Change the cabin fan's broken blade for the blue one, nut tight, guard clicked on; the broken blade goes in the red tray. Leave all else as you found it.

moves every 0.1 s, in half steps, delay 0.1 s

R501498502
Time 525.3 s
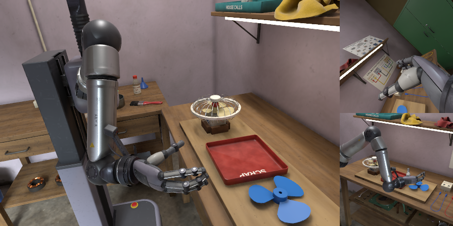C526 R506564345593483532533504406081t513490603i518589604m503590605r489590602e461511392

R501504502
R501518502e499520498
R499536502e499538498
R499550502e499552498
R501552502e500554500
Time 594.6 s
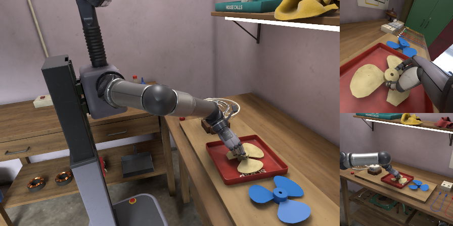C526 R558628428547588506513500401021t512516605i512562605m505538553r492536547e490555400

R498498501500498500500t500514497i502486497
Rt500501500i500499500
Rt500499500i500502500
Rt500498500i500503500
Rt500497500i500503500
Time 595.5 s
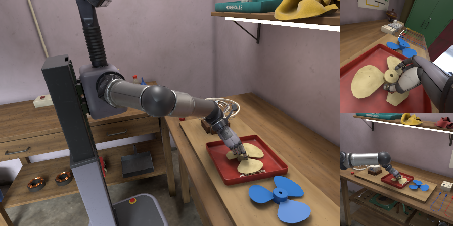C526 R558625428548588506513500401034t513507605i512571605m505537556r492535549e489555399

R506438440498520494500m500500505r500499505
R511458406500522494500
R515484384500522494500t500501500
R515502371498522494500r500500501
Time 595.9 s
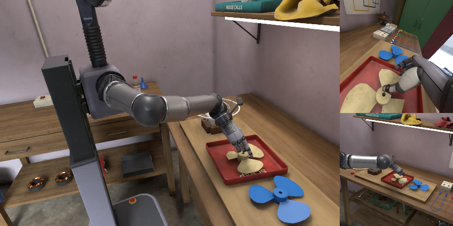C526 R560616417551586501502500400036t512506605i513572605m505536562r492534555e482559394

R517508368498522494500
R516508373498520494500
R514508382498518494500
R512506403498516494500
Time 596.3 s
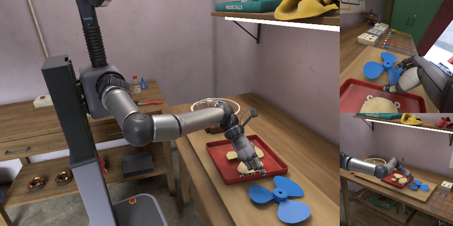C526 R563617394553584494490500401035t512506605i513572605m505536562r492534555e474571390

R508504427499512496500
R504500457
R501500481
hold
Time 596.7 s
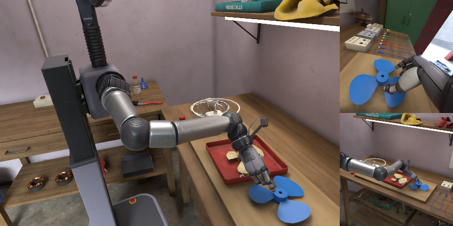C526 R565618381554583491483500401035t512506605i513572605m505536562r492534555e472574389

R500498500
hold
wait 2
R508514500
R520530498500502500500
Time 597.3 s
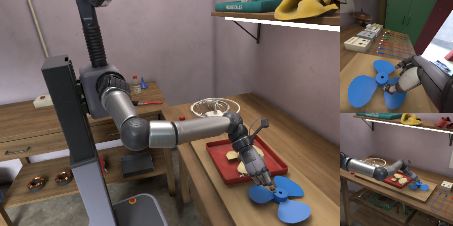C526 R565618381554583490483500401035t512506605i513572605m505536562r492534555e472574389

R527542494
R531542493
R525536493
R520528496
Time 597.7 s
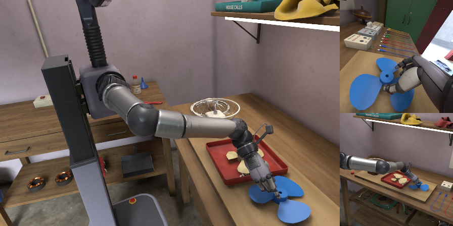C526 R569625380554583490482500402035t512506605i513572605m505536562r492534555e480564392

R511516501
R505508503
hold
hold
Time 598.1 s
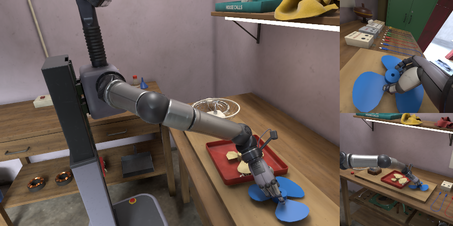C526 R572629379554583490482500402035t512507605i513572605m505536562r492534555e486559397

hold
hold
R497496505t500503500i500495500
R494496508
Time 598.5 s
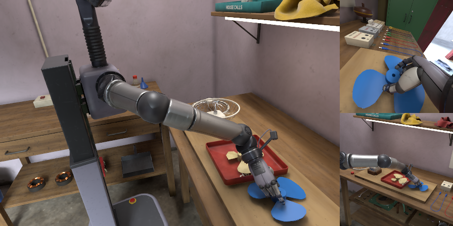C526 R572629379554583490482500402035t512507605i513572605m505536562r492534555e486559397

Rt500503500
Rt500503500i500495500
Rt500504500i500495500
Ri500495500
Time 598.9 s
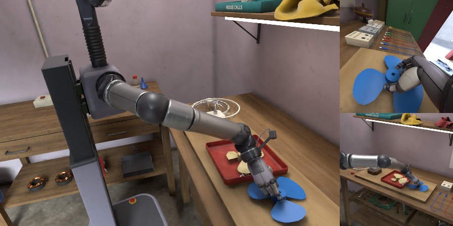C526 R571629380554583490482500402029t513510605i513567605m505536562r492534555e485559396

Rt500504500i500495500
Rt500504500i500494500
Rt500504500i500499500
Rt500505499i501494499
Rt501515497i502485496m500500498r500500498
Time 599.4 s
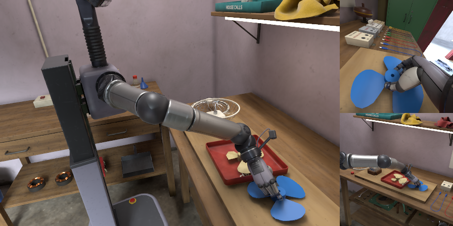C526 R571629380554583490482500402023t513513605i512562606m505536562r492534555e485559396

R498494501499498498500t502524494i503476492m500500497
R498476501499496498500t502525493i503475491r500500497
R497454503500492500500t502526493i503474492m500500497
R495428518500486500500i504475492m500500497r500500498
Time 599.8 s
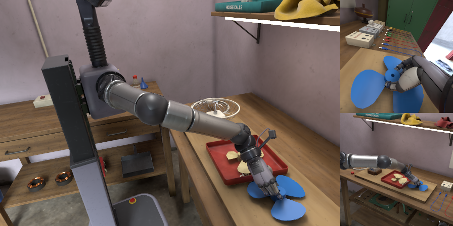C526 R571628380555583491483500401021t513515604i512560605m505536559r492534553e484560395

R491412536500480500500r500500498e441582467
R485416563500476500500m500500497r500500498
R477430586500472500500
R471446604500472500500m500500498r500500498
